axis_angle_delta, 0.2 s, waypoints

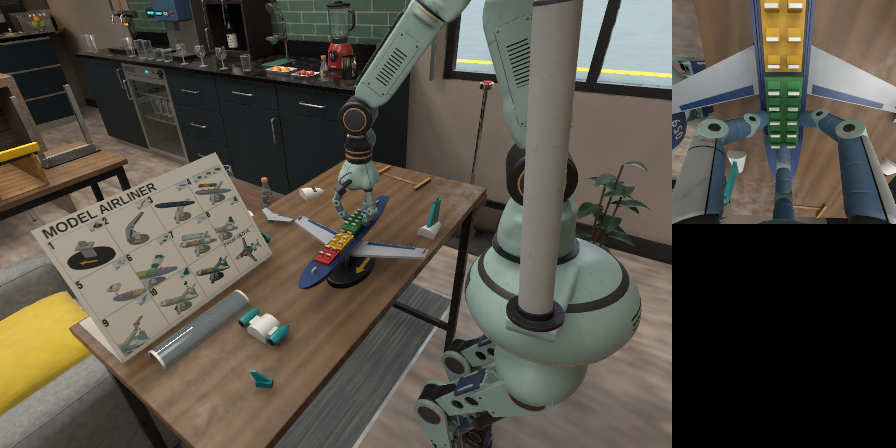R 325 103 124, 2 1 -100, 92 -40 1, 38, tips 0 -28 146, 23 13 146, -23 13 146. Base. Camera -136 785 631, 52 -66 -54, -81 -59 -5

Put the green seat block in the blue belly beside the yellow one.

position: 0.0 -0.2 -0.3; rotation: 0.23 -0.97 0.04 0.3; gripper: 2.4; thumb: 0.0 0.8 -0.3; index: -0.9 -0.6 -0.3; middle: 0.7 -0.5 -0.3
